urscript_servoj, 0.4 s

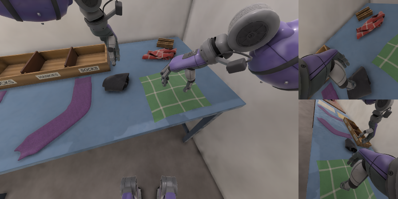R joints 102 54 -57 123 87 -72 0, 457 -97 102, 0 0 -100, 43 90 0, 62, tips 15 9 124, 21 86 125, 4 86 125, -13 86 121. L joints 150 36 -114 88 94 -70 55, 598 150 119, -30 -3 -95, -95 -7 31, 56, tips 15 -12 125, 21 -82 126, 4 -82 125, -13 -83 122. Torso joints 282. Base. Head 0 54. Camera 196 0 374, 59 0 -81, 0 -100 0
servoj([1.7850, 0.9490, -0.9879, 2.1504, 1.5154, -1.2568, -0.0063]) # right
rq_move(90) # right
set_thumb([0.015, 0.009, 0.124]) # right
set_index([0.021, 0.086, 0.125]) # right
set_middle([0.004, 0.086, 0.125]) # right
set_ring([-0.013, 0.086, 0.121]) # right
servoj([2.6097, 0.6231, -1.9925, 1.5383, 1.6452, -1.2188, 0.9589]) # left
rq_move(107) # left
set_thumb([0.015, -0.012, 0.125]) # left
set_index([0.021, -0.082, 0.126]) # left
set_middle([0.004, -0.082, 0.125]) # left
set_ring([-0.013, -0.083, 0.122]) # left
set_torso([0.282])
set_base([0.000, 0.000, 0.0000])
set_head([-0.0006, 0.9426])

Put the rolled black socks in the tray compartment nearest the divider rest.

servoj([1.7859, 0.9480, -0.9883, 2.1502, 1.5145, -1.2578, -0.0055]) # right
rq_move(91) # right
set_thumb([0.015, 0.008, 0.124]) # right
set_index([0.020, 0.086, 0.125]) # right
set_ring([-0.013, 0.087, 0.121]) # right
servoj([2.6383, 0.7075, -1.9799, 1.7516, 1.4528, -1.1955, 1.1547]) # left
rq_move(66) # left
set_thumb([0.015, -0.002, 0.125]) # left
set_index([0.021, -0.092, 0.126]) # left
set_middle([0.004, -0.092, 0.125]) # left
set_ring([-0.013, -0.092, 0.122]) # left
set_base([0.000, 0.000, -0.0004])
set_head([-0.0018, 0.9422])
